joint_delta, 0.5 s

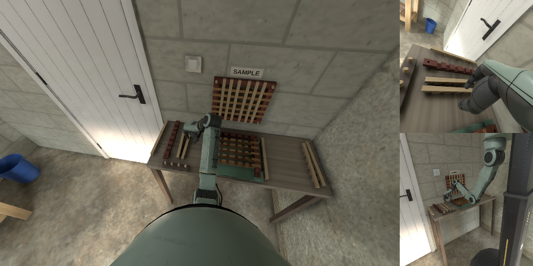R joints 5 25 95 31 -93 -46, 671 67 87, 3 3 -100, 65 76 4, 20, tips 19 29 149, 20 83 150, 8 52 89, -13 49 79. Torso joints 619. Base. Head 1 49. Camera 108 2 796, 65 1 -76, 2 -100 0

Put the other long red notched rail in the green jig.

R420646231563512299501t500500500i500500501m500500500r500500499 B500500500 E500501
